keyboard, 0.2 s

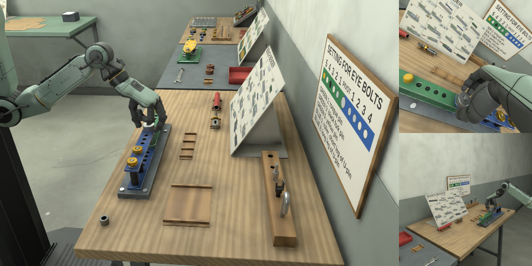R -176 514 941, 0 100 2, 97 1 -25, 46, tips 20 23 149, 31 89 150, 8 88 150, -13 48 79. Base. Camera 626, -1 50 86, 100 1 0

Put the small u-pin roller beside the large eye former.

> r17 s1 x1 thumb 0 2 0 index 0 -2 0
